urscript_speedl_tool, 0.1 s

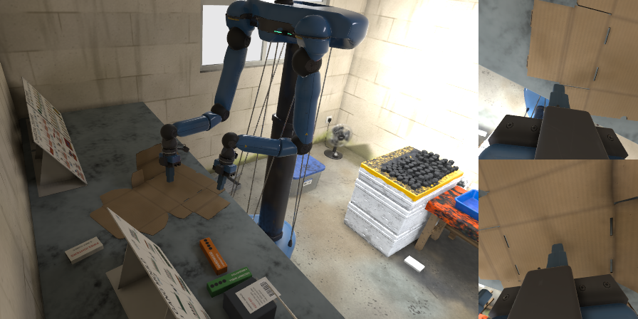R -257 865 1197, 3 97 -23, -78 17 60, 0. L -21 850 1142, -14 98 -15, -79 -2 61, 0. Base. Camera 1739, 4 52 85, 100 -8 0

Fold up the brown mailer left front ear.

speedl(in_tool([-0.014, 0.017, 0.052, 0.00, 0.00, 0.00]), a=5) # right
rq_move(254) # right
speedl(in_tool([-0.075, -0.013, 0.075, 0.00, 0.00, 0.00]), a=5) # left
rq_move(255) # left
set_base([0.000, 0.000, 0.00])
